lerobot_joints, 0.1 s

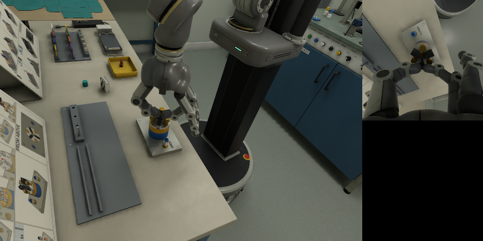R joints 7 40 41 100 -49 62 -110, 567 226 945, -1 0 -100, -78 63 0, 3, tips 0 -15 158, 30 94 177, 0 11 160, -30 96 176. Torso joints 775. Base. Camera 841 601 1357, -51 -55 -66, -81 56 16
{"j1.pos": 6.7, "j2.pos": 40.2, "j3.pos": 41.1, "j4.pos": 100.2, "j5.pos": -48.9, "j6.pos": 61.6, "j7.pos": -109.7, "grip.pos": 2, "thumb_x.pos": 0.0, "thumb_y.pos": -15.2, "thumb_z.pos": 158.0, "index_x.pos": 30.3, "index_y.pos": 94.5, "index_z.pos": 176.6, "middle_x.pos": 0.0, "middle_y.pos": 10.6, "middle_z.pos": 160.3, "ring_x.pos": -30.3, "ring_y.pos": 95.9, "ring_z.pos": 176.2, "t1.pos": 774.6, "forward.pos": 0.0, "left.pos": 0.0, "turn_left.pos": 0.0}

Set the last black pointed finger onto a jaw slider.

{"j1.pos": 6.7, "j2.pos": 40.3, "j3.pos": 41.1, "j4.pos": 100.2, "j5.pos": -48.9, "j6.pos": 61.5, "j7.pos": -109.7, "grip.pos": 1, "thumb_x.pos": 0.0, "thumb_y.pos": -16.2, "thumb_z.pos": 157.5, "index_x.pos": 30.3, "index_y.pos": 94.4, "index_z.pos": 176.6, "middle_x.pos": 0.0, "middle_y.pos": 11.1, "middle_z.pos": 160.3, "ring_x.pos": -30.3, "ring_y.pos": 95.8, "ring_z.pos": 176.3, "t1.pos": 774.6, "forward.pos": 0.2, "left.pos": 0.1, "turn_left.pos": 0.0}
